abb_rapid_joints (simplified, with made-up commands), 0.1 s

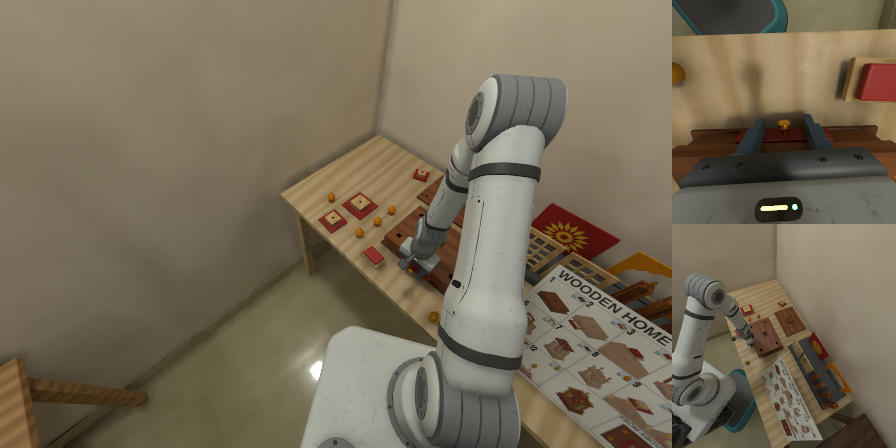R joints -5 46 129 2 4 31, 441 31 27, 0 0 -100, 49 87 0, 55. Torso joints 537. Base. Camera -5 169 819, 57 15 -81, 26 -97 0
MoveAbsJ [-4.5,46.3,129.2,2.5,4.5,31.3], v10, fine, tool0;
g_MoveTo 54.9;
Set_torso [537.1];
Set_base [0.0,0.0,0.0];

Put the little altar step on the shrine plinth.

g_MoveTo 62.4;
Set_base [-0.1,0.0,0.0];
